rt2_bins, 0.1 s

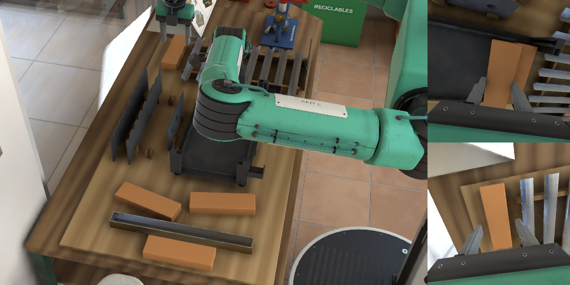R 790 -292 70, 0 0 -100, -100 -8 0, 66. L 546 -42 98, 1 -16 -99, 8 -98 16, 50. Base. Camera 252 1129 1121, 19 -68 -71, -96 -29 2

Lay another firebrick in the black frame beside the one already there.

0 129 128 122 128 128 128 103 129 129 123 128 128 128 163 128 128 128
